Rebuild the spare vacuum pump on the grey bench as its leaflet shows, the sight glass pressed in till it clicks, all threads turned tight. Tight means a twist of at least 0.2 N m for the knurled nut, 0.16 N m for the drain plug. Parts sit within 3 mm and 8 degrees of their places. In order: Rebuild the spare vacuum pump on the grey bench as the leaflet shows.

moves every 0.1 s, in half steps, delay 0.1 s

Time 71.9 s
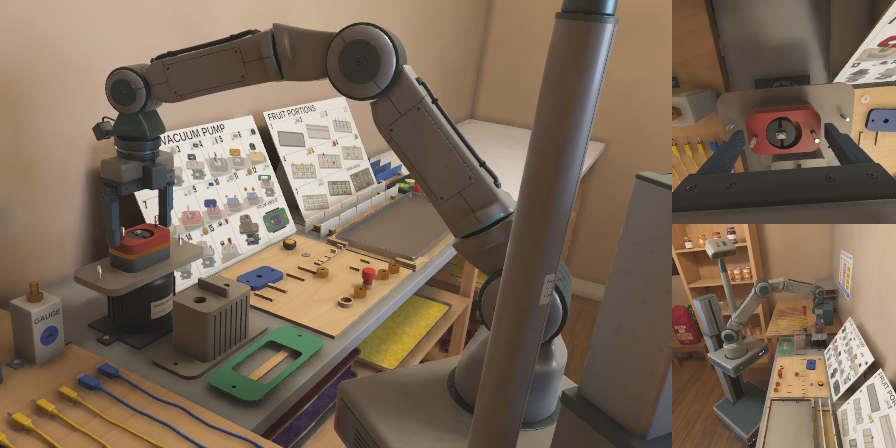C521 R429599481500600499550500586100e513522460

R530450530
R558480558
R576504576
R580516577
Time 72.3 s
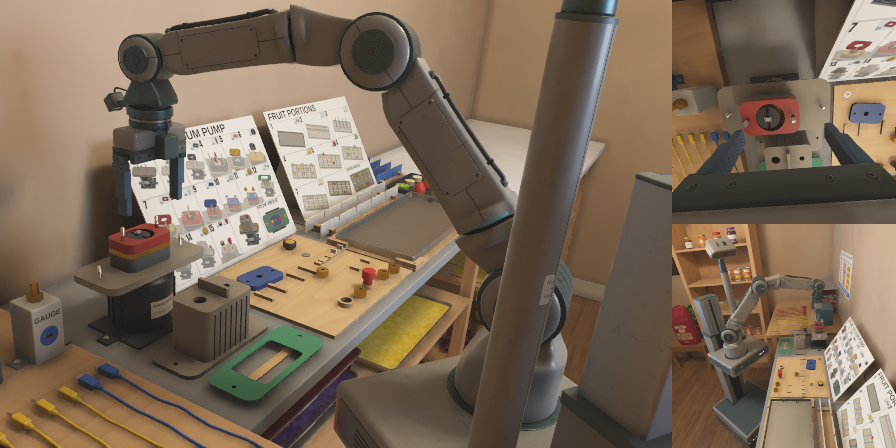C521 R434591486500600500550500586100e518519461

R578524577
R577528578
R577530578
R578532577
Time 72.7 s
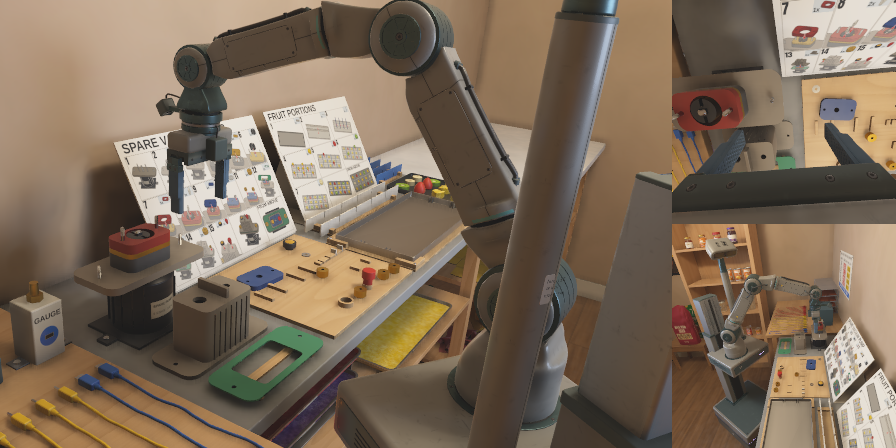C521 R453596505500600499550501586100e529514467

R578532577
R578532577
R576534576
R576536576
